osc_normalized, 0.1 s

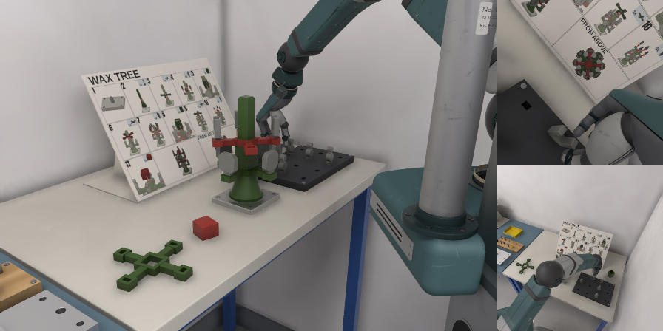R 593 300 863, -7 -33 -94, 61 73 -31, 11, tips 15 28 124, 15 65 126, 6 43 74. Base. Camera -572 439 1220, 94 -5 -34, -5 -100 1

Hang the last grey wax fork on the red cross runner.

[0.000, -0.002, -0.006, 0.000, 0.000, 0.000, 0.75, 0.000, 0.000, 0.000, 0.000, 0.000, 0.000, 0.000, 0.000, 0.000, 0.000, 0.000, 0.000]
